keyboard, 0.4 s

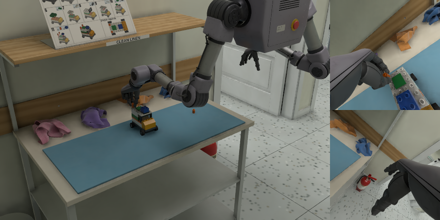R 468 697 1946, 1 100 0, -60 0 80, 96, tips 15 -12 123, 26 105 124, 5 106 125, -16 106 122, -40 102 103. L -171 797 1679, 1 100 0, 58 -1 -81, 9, tips 15 -35 124, 21 -58 125, 5 -59 125, -12 -43 56, -27 -38 53. Base. Camera 935, -1 44 90, 100 1 0

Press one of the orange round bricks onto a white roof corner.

L> f4 x9
